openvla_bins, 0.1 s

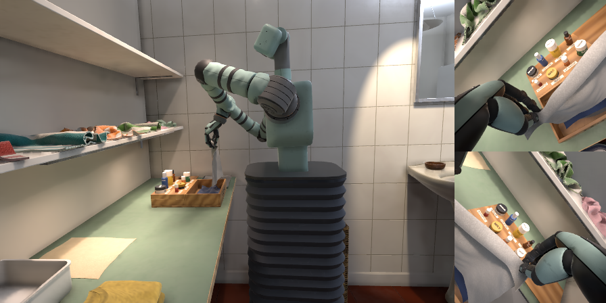R -80 -65 1531, 11 98 14, -99 12 -8, 0, tips 16 39 102, 18 49 106, 4 43 103. L -60 -28 1347, 23 96 15, 97 -24 6, 0, tips 12 -41 101, 20 -47 105, 2 -48 105. Base. Camera 438, -4 -99 -14

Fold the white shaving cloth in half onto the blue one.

127 129 128 129 125 128 0 128 128 128 128 128 128 128 128 128 129 129 128 128 127 127 0 128 128 128 128 128 128 128 128 128 128 128 128
